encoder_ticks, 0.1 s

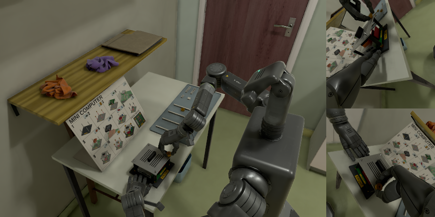R joints 95 32 -102 129 45 -72 82, 389 -22 99, 0 1 -100, 91 42 1, 14, tips 14 30 124, 25 58 126, 5 61 125, -10 43 56, -22 42 51. L joints 39 60 -55 113 71 -45 -31, 426 193 -10, 20 0 -98, -35 93 -7, 30, tips 55 -104 74, 27 -143 97, 4 -153 102, -18 -145 97, -40 -123 85. Torso joints 250. Base. Camera 43 653 990, 37 -67 -64, -87 -49 0
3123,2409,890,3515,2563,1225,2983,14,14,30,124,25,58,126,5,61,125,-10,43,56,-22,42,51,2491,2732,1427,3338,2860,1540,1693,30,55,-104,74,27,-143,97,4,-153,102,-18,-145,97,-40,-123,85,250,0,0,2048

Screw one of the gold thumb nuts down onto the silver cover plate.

3106,2331,914,3501,2574,1032,3201,0,18,55,115,21,45,121,5,47,119,-11,42,56,-22,42,51,2503,2719,1412,3331,2828,1493,1714,15,55,-104,74,27,-134,107,9,-138,116,-18,-145,97,-40,-122,85,249,0,0,2048
